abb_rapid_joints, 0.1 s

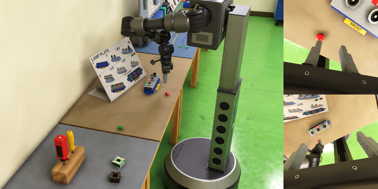R joints 150 1 -132 106 -35 48 -155, 452 -51 502, 0 0 -100, -14 -99 0, 110. L joints 81 6 -129 133 -65 -33 -123, 269 135 97, 0 0 -100, 41 -91 0, 40. Torso joints 885. Base. Camera -379 1968 1166, 35 -78 -52, -92 -40 0
T_ROB_R: MoveAbsJ [149.5,0.7,-131.6,105.7,-34.8,47.8,-155.0], vmax, fine, tool0;
T_ROB_R: g_MoveTo 110.0;
T_ROB_L: MoveAbsJ [80.6,5.7,-128.9,132.7,-65.0,-33.3,-122.9], vmax, fine, tool0;
T_ROB_L: g_MoveTo 39.7;
Set_torso [885.3];
Set_base [0.0,0.0,0.0];

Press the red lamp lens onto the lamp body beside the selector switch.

T_ROB_R: MoveAbsJ [149.4,0.7,-131.6,105.8,-34.8,47.5,-155.0], vmax, fine, tool0;
T_ROB_L: MoveAbsJ [73.1,9.0,-131.0,130.6,-65.8,-40.3,-126.5], vmax, fine, tool0;
Set_torso [886.9];
Set_base [0.2,0.0,0.0];
